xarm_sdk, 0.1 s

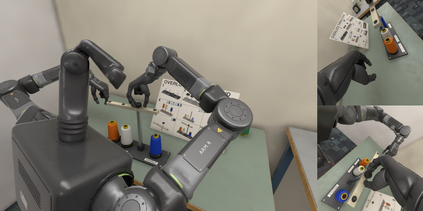R 402 100 1006, 0 -1 -100, -37 93 -1, 35, tips 15 21 125, 24 71 125, 6 71 125, -10 40 66, -21 39 59. L 405 401 908, 0 0 -100, -50 87 0, 17, tips 15 -25 124, 15 -70 126, 6 -43 74, -9 -40 66, -21 -39 59. Base. Camera -30 -364 1333, 68 56 -47, 64 -77 1
right.set_servo_cartesian([401.9, 99.6, 1005.6, -179.7, -0.3, -158.4])
right.set_gripper_position(311)
right.move_thumb(14.8, 21.3, 124.6)
right.move_index(23.6, 71.5, 125.3)
right.move_middle(5.9, 71.5, 125.0)
right.move_ring(-10.0, 40.0, 66.0)
right.move_little(-21.4, 38.8, 58.9)
left.set_servo_cartesian([405.0, 401.1, 908.1, -179.8, 0.1, -150.1])
left.set_gripper_position(147)
left.move_thumb(15.4, -24.8, 124.3)
left.move_index(15.1, -69.6, 125.9)
left.move_middle(6.1, -43.4, 73.9)
left.move_ring(-9.5, -40.0, 66.2)
left.move_little(-21.1, -39.4, 59.2)
base.move(0.0, 0.0, 0.0)

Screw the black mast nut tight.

right.set_servo_cartesian([402.0, 99.2, 1004.5, -179.8, 0.0, -131.9])
right.set_gripper_position(307)
right.move_thumb(14.8, 22.1, 124.6)
right.move_index(23.6, 71.4, 125.3)
right.move_middle(5.8, 71.5, 125.0)
right.move_ring(-10.0, 40.0, 66.3)
right.move_little(-21.3, 39.0, 59.2)
left.set_servo_cartesian([404.6, 401.0, 907.9, -179.8, 0.0, -150.1])
left.set_gripper_position(146)
left.move_thumb(15.0, -24.3, 124.3)
left.move_index(15.1, -69.5, 125.2)
left.move_middle(6.3, -43.5, 73.9)
left.move_ring(-9.6, -40.3, 65.5)
left.move_little(-21.3, -39.5, 59.1)
base.move(-0.1, -0.1, 0.0)
